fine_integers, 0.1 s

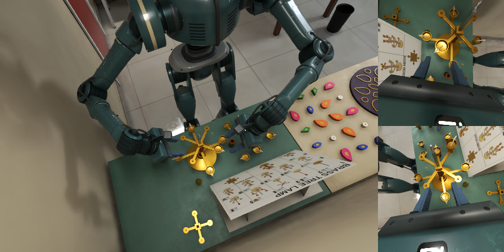R 405 -267 212, 0 60 -80, 100 0 1, 50. L 461 -78 192, -9 -54 -84, -99 17 -1, 50. Base. Camera 691 -263 913, -45 8 -89, 36 93 -9
40470,-26711,21244,-18477,-18578,-6231,4970,46132,-7804,19249,17083,-20357,5123,5046,0,0,0

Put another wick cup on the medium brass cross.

40472,-26708,21242,-18468,-18577,-6211,4970,46311,-2831,17148,15219,-21475,4490,5046,4,2,0
